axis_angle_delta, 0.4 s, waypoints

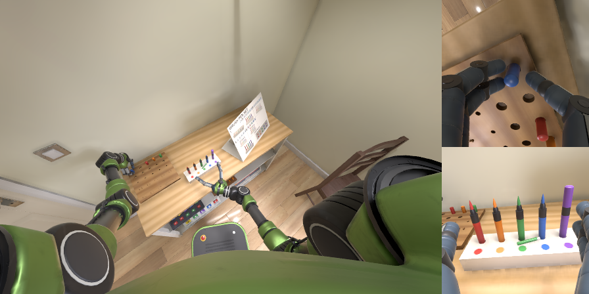R 457 10 132, 89 46 0, 46 -89 0, 126, tips 0 -75 145, 12 74 147, -12 74 147. L 587 511 37, -8 1 -100, 100 -5 -8, 22, tips 0 20 145, 12 -19 147, -12 -18 147. Base. Camera 103 -9 939, 53 -8 -84, -15 -99 0

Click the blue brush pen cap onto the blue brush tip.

right position: 0.0 0.0 0.0; rotation: 0.96 -0.29 0.01 0.1; thumb: 0.0 0.0 0.0; middle: 0.0 0.0 0.0
left position: 0.0 0.0 -0.1; rotation: -0.61 -0.79 0.04 0.8; gripper: 0.8; thumb: 0.0 -0.7 0.1; index: 0.0 0.8 0.0; middle: 0.0 0.8 0.0
base: 0.0 0.0 0.0
